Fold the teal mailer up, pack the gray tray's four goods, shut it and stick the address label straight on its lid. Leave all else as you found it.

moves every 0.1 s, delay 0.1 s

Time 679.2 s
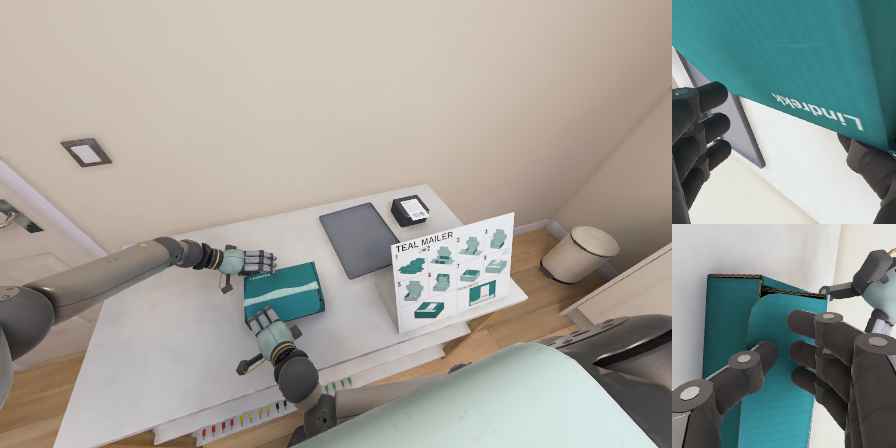C547 R451669316447550569470413540006t500487645i523511647m500511646r477511647e564637268 L442676358570568522429570508076t500548645i523454646m500454647r477454646e392579276 E480547

R497495516
R497495516
R498497511
Rr500507503 Lt500499500
Rr500509504
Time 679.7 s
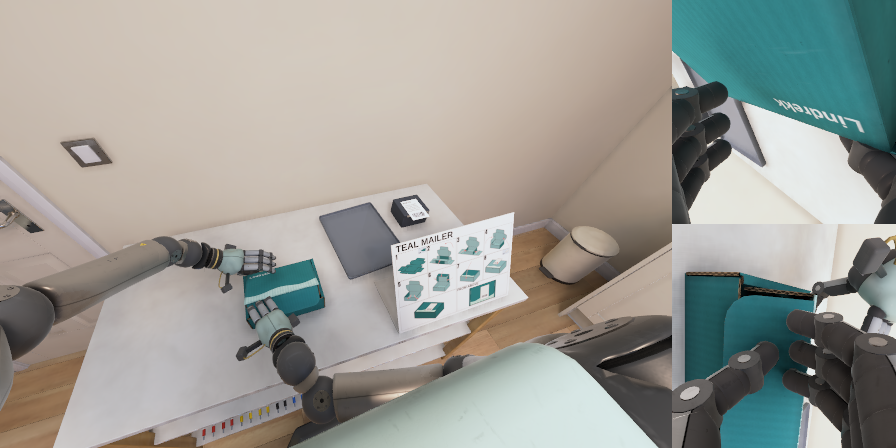C547 R450667321448550569470414540006t500487645i523511647m500511646r477505643e563636271 L441676359570568522429570509077t500549645i523454646m500454647r477454646e392579277 E480547

Rr500511505
R501498500t500498500i500502500m500502500r500514505 Lt500498500
R506495493500498500500t500497500i500503499m500503500r500516505
R511493486500497500500t500498500i500502500m500502500r500516505 Lt500497500
R512494483500497501500t500496500i500504500m500504500r500514503
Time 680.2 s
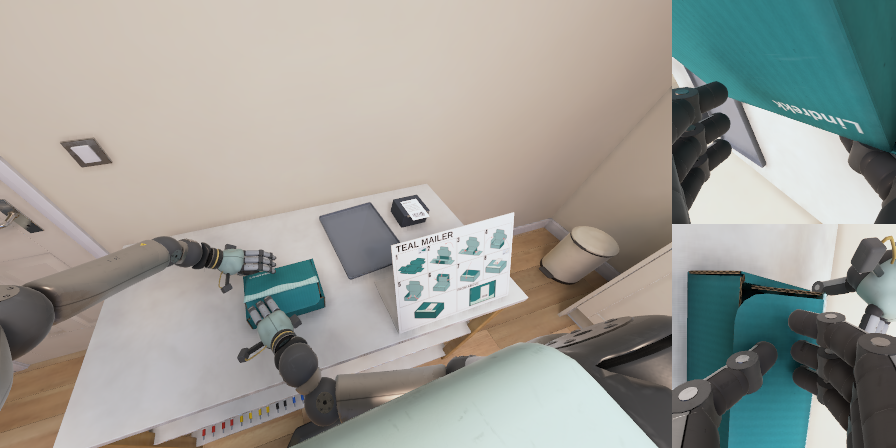C547 R452666318446550568469414540010t500485645i523513646m500513646r477518648e567636270 L442676358570568522429570509077t500548645i523454646m500454647r477454646e392579276 E480547

R511496483t500498500i500502500m500502500r500500499 L501499498500499500500
R508499485500499500500t500495500i500505500m500505500r500498498e507500498 L500499501498495499500
R505502488t500498500i500502500m500502500r500494498 L498499503497492499500
R503504491t500495500i500505500m500504500r500500499 L498499502498494499500
R502505493t500498500i500502500m500502500r500499499 L499499501499497500500
